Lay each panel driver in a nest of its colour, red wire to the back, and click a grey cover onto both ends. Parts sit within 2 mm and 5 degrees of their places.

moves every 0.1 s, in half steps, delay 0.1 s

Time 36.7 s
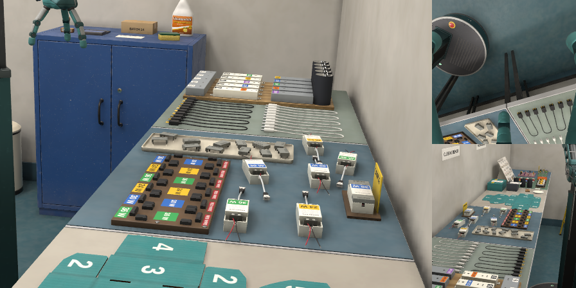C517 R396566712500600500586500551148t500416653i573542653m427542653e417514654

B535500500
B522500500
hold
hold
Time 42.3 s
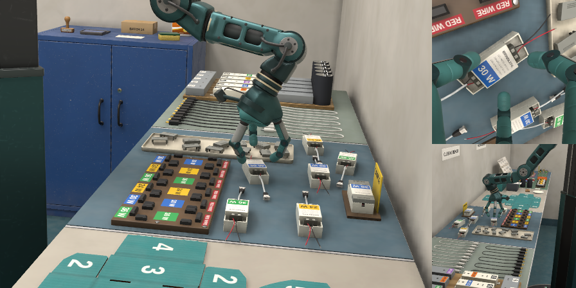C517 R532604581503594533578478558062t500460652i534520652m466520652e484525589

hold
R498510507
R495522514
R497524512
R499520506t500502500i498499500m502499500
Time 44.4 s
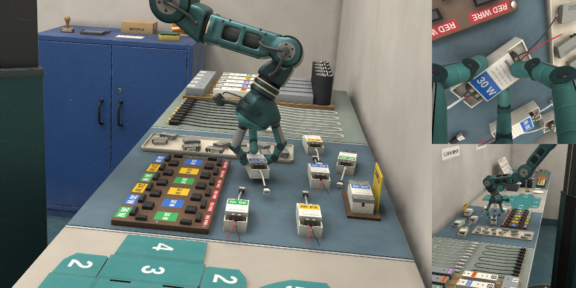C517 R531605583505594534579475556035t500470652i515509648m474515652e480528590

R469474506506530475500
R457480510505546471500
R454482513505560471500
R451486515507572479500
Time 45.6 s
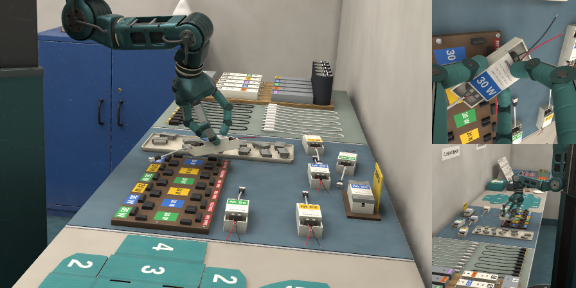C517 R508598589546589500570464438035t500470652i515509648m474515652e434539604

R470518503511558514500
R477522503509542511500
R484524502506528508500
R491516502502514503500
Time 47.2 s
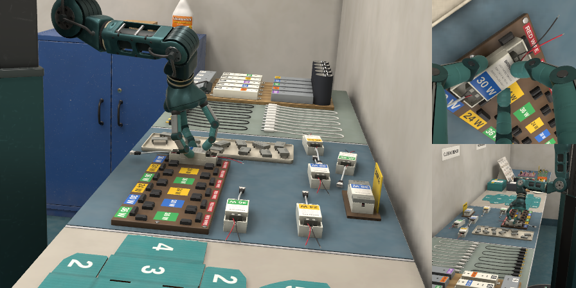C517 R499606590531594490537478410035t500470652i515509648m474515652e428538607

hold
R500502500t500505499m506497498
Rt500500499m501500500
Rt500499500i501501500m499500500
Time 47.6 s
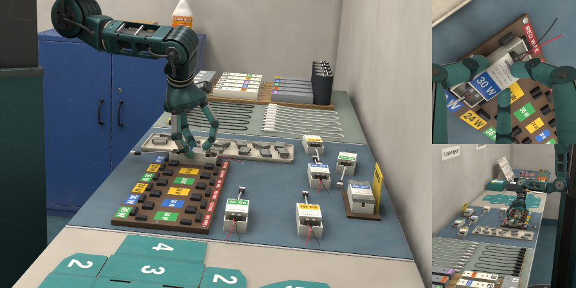C517 R499606590531594490537478410036t500469652i515509648m474515652e428538607

Rt500498500i502501500m499501500
R500500500t500498500i503502500m498501500
R500496500t500497500i504502501m498501500
R500484500t500495500i511507503m495503500
R502470499t500497500m497501500
R505456494499504498500t500495500i513508503m495503500
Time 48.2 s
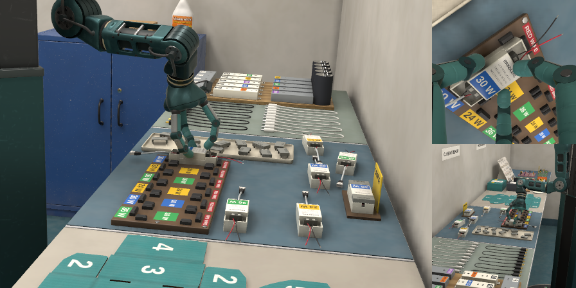C517 R500604590531594490537478410048t500464652i522513650m469518653e428538607

R512448483496510495500t500497500m497502500
R526448462495524494500t500498500i507504501
R545452440492536493500
R560460421491548492500
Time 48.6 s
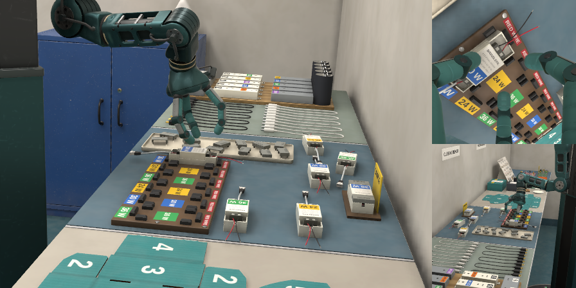C517 R502595587533593485530475408061t500460652i532519652m466520653e428538607

R568470412491552492500
R569476406492556493500
R570478405494556492500
R569482403494556492500
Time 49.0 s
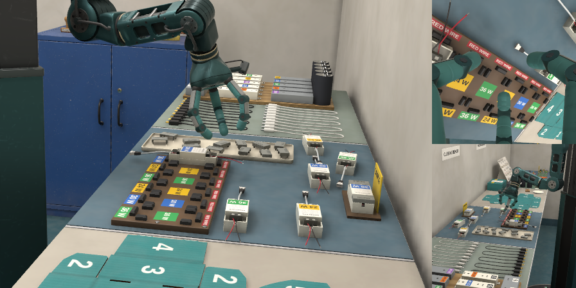C517 R516588566528590467489468406062t500460652i534520652m466520653e443539599

R569486403495556491500
R569488403495556491500
R570490405495556491500
R570492405497554490500
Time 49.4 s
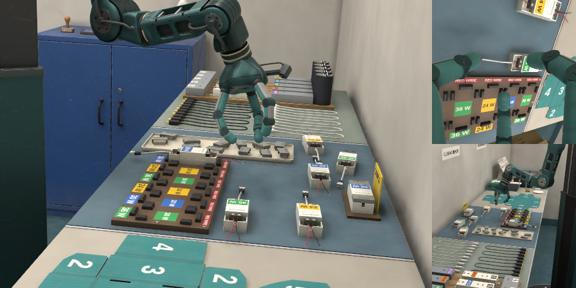C517 R528585548519588456456468416062t500460652i534520652m466520653e454537593

R569492406497554490500
R566494408497550490500
R562494414497546490500
R554496425497540490500
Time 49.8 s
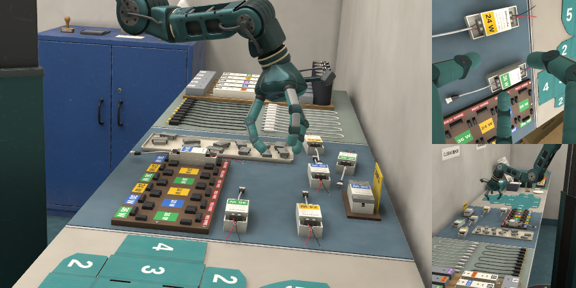C517 R542584529506586450426470440062t500460652i534520652m466520653e470531582

R545498440498534491500
R531500458501524494500
R521500471500514497500
R510500487499506498500
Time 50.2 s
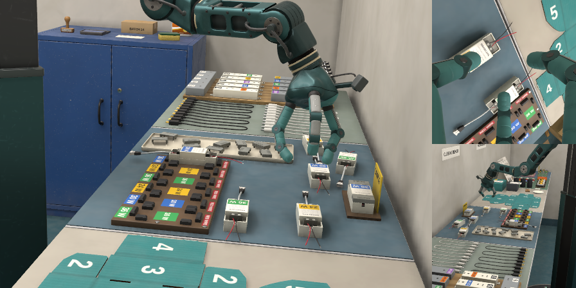C517 R552583515497586449412474461062t500460652i534520652m466520653e483521573

hold
R500500503500500500500
hold
R500500500
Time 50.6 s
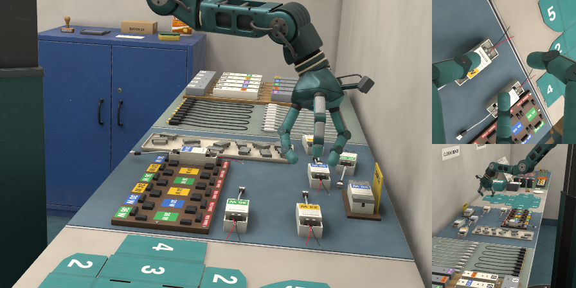C517 R552583514497586449411474463062t500460652i534520652m466520653e484520573

R500502500
R500510500e500510500
R500524500e500526500
R500542500e500540500
R500552500e502544499
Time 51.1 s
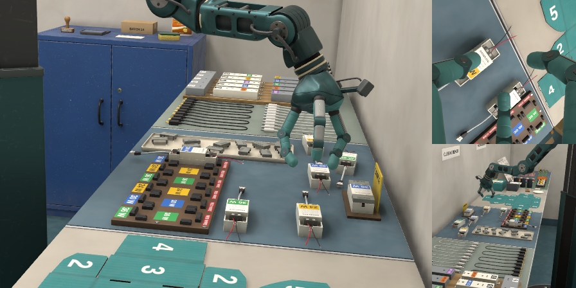C517 R552587514497586449411474463062t500460652i534520652m466520653e484524573

R500554500e502544499
R500548500e502542499
R500544500e500542500
R500538500e500542500
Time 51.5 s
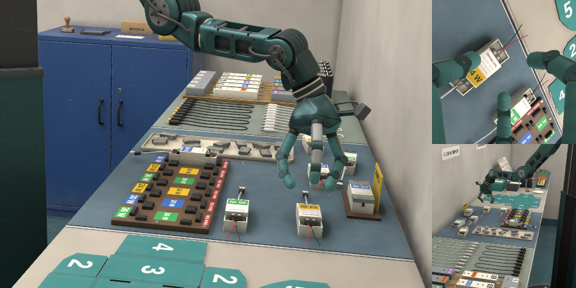C517 R552596514497586449411474463062t500460652i534520652m466520653e484531572

R500528500e498544501
R500512500e498530501
hold
hold
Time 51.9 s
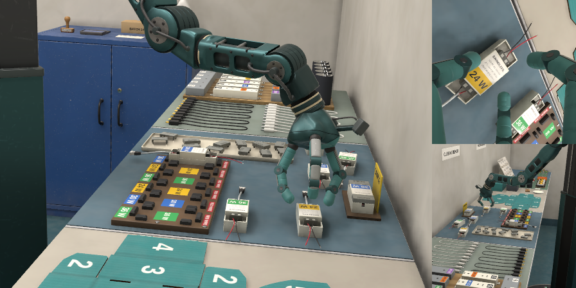C517 R553602514497586449411474463062t500460652i534520652m466520653e484539573

hold
hold
R502514503500502500500
R504526505
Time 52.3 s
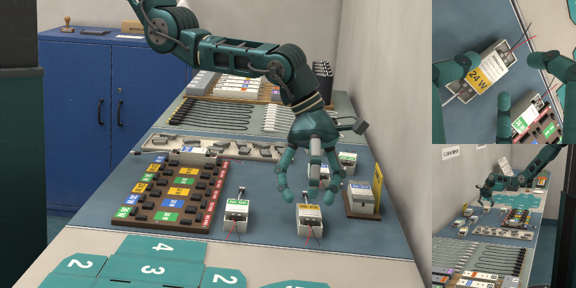C517 R552602514497586449411474463062t500460652i534520652m466520653e484539572

R504528505
R501524502t500502500i498499500m503498500
R500518500t500508500i494496500m507496500
R500512500t500506500i496498500m504498500
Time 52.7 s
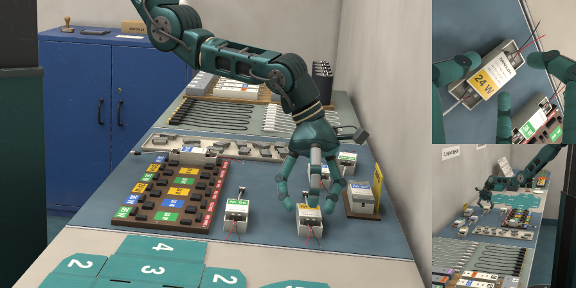C517 R553608514496586449411474463060t500461652i533519652m467519653e485538572

Rt500504499i495497499m505497498
Rt500501500i499500500m502499500
Rt500504500i497498500m504498500
hold
Rt500501500m501500500
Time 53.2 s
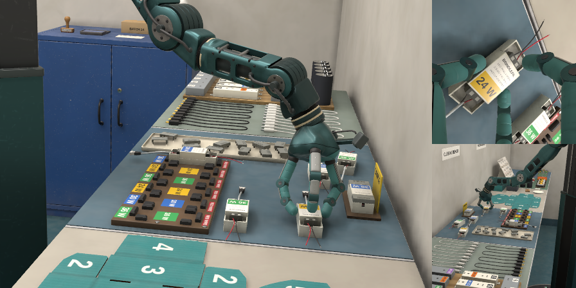C517 R553608514496586449411474463047t500468652i528516652m472516652e486537572

Rt500498500i497498501m499500500
Rt500503499i498499500m504498499
Rt500507498i494497498m509495497
Rt500511497i491495496m513493496
hold
Rm512493496
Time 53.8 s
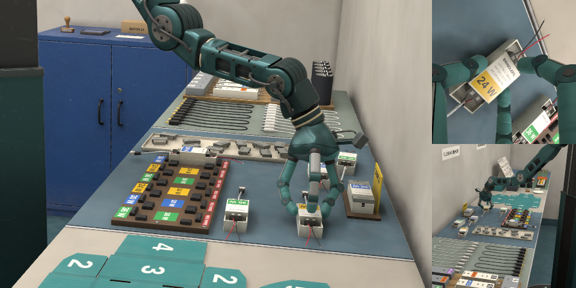C517 R553609514496586449411474463039t500469652i520511650m474515652e486537572

hold
hold
R500494500
R500482500e500482500
R500464500e500464500
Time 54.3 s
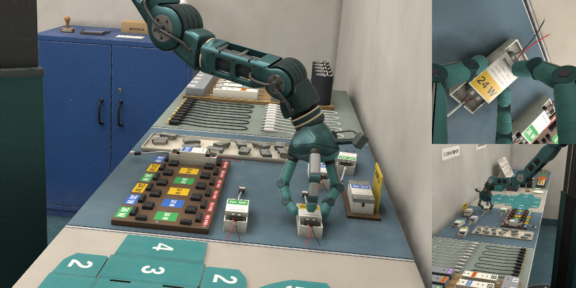C517 R553608514496586449411474463036t500470652i517510649m474515652e486537572

R500450500e500454500
R498446501e498458501
R498448501e498458501
R500458500e502454499
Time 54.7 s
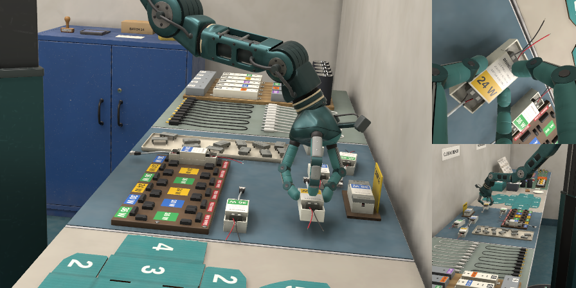C517 R553598514496586449411474463036t500470652i517510649m474515652e485528572

R500476500e504458499
hold
hold
hold
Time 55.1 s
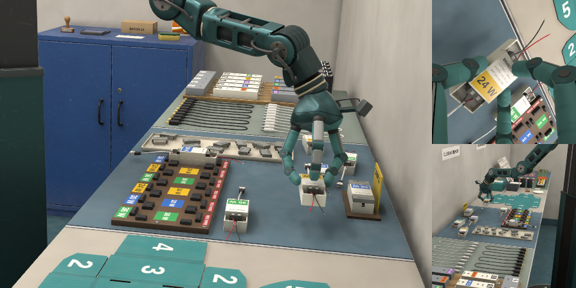C517 R553594514496586449411474463036t500470652i517510649m474515652e486522572

hold
hold
R494482505499496498500
R487470513499492498500
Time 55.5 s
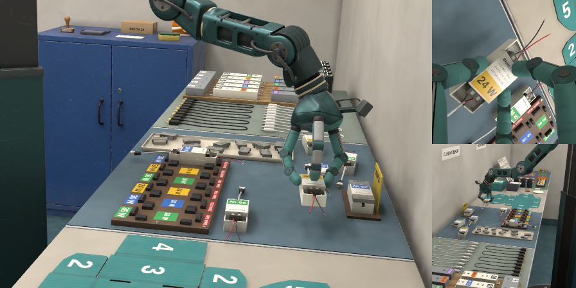C517 R553594514496586449411474463036t500470652i517510649m474515652e486522572

R476474524500484500500
R464490535500476500500
R450500549501464502500
R438502561500454503500
